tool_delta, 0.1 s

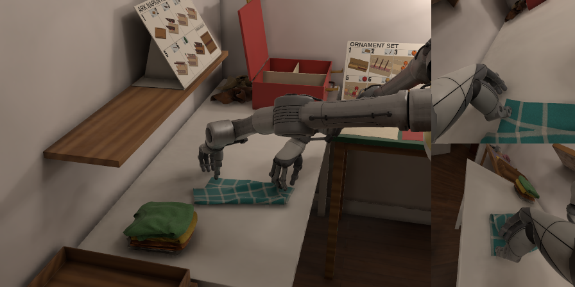R 209 859 1398, -2 100 -2, -79 -3 -61, 25, tips 15 31 133, 25 72 135, 6 73 135, -11 73 131. L -39 859 1498, -1 100 3, 36 3 -93, 40, tips 14 -23 134, 25 -79 136, 7 -78 135, -11 -79 132. Base. Camera 888, -2 45 89, 100 4 0

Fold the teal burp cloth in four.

R500499513500500500503t499497501i500501500m500501500r500500500 L501500513501500500501t500500500i500500500m500500500r500500500 B500500500
